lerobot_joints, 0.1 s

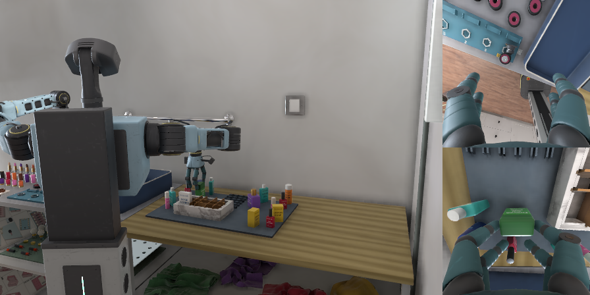R joints 78 48 -86 82 83 -84 -125, 541 -274 76, 0 0 -100, -93 37 0, 49, tips 19 -31 132, 19 34 131, -19 21 131, -19 -21 131. L joints 110 53 -99 89 -78 98 -54, 508 286 254, 0 0 -100, 0 -100 0, 112, tips 19 66 131, 19 -66 131, -19 -66 131, -19 66 131. Torso joints 661. Base. Camera -1180 -402 599, 98 1 -20, 0 -100 -2
{"right_j1.pos": 78.5, "right_j2.pos": 47.7, "right_j3.pos": -85.8, "right_j4.pos": 81.5, "right_j5.pos": 82.9, "right_j6.pos": -84.3, "right_j7.pos": -124.7, "right_grip.pos": 43, "right_thumb_x.pos": 18.8, "right_thumb_y.pos": -31.2, "right_thumb_z.pos": 131.5, "right_index_x.pos": 18.6, "right_index_y.pos": 33.6, "right_index_z.pos": 131.4, "right_middle_x.pos": -18.6, "right_middle_y.pos": 21.4, "right_middle_z.pos": 131.0, "right_ring_x.pos": -18.6, "right_ring_y.pos": -21.4, "right_ring_z.pos": 131.1, "left_j1.pos": 110.2, "left_j2.pos": 53.5, "left_j3.pos": -98.7, "left_j4.pos": 89.5, "left_j5.pos": -78.1, "left_j6.pos": 97.6, "left_j7.pos": -54.1, "left_grip.pos": 100, "left_thumb_x.pos": 18.6, "left_thumb_y.pos": 66.1, "left_thumb_z.pos": 131.0, "left_index_x.pos": 18.6, "left_index_y.pos": -66.1, "left_index_z.pos": 131.0, "left_middle_x.pos": -18.6, "left_middle_y.pos": -66.1, "left_middle_z.pos": 131.0, "left_ring_x.pos": -18.6, "left_ring_y.pos": 66.1, "left_ring_z.pos": 131.0, "t1.pos": 661.1, "forward.pos": 0.0, "left.pos": 0.0, "turn_left.pos": 0.0}

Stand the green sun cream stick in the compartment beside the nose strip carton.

{"right_j1.pos": 78.5, "right_j2.pos": 47.2, "right_j3.pos": -85.9, "right_j4.pos": 80.9, "right_j5.pos": 83.0, "right_j6.pos": -84.7, "right_j7.pos": -124.8, "right_grip.pos": 28, "right_thumb_x.pos": 18.9, "right_thumb_y.pos": -20.2, "right_thumb_z.pos": 129.5, "right_index_x.pos": 18.6, "right_index_y.pos": 17.6, "right_index_z.pos": 128.4, "right_middle_x.pos": -18.6, "right_middle_y.pos": 13.4, "right_middle_z.pos": 128.0, "right_ring_x.pos": -18.6, "right_ring_y.pos": -13.4, "right_ring_z.pos": 128.1, "left_j1.pos": 110.2, "left_j2.pos": 53.4, "left_j3.pos": -98.7, "left_j4.pos": 89.4, "left_j5.pos": -78.1, "left_j6.pos": 97.6, "left_j7.pos": -54.1, "left_grip.pos": 100, "left_thumb_x.pos": 18.6, "left_thumb_y.pos": 66.1, "left_thumb_z.pos": 131.0, "left_index_x.pos": 18.6, "left_index_y.pos": -66.1, "left_index_z.pos": 131.0, "left_middle_x.pos": -18.6, "left_middle_y.pos": -66.1, "left_middle_z.pos": 131.0, "left_ring_x.pos": -18.6, "left_ring_y.pos": 66.1, "left_ring_z.pos": 131.0, "t1.pos": 661.0, "forward.pos": 0.0, "left.pos": -0.1, "turn_left.pos": 0.0}
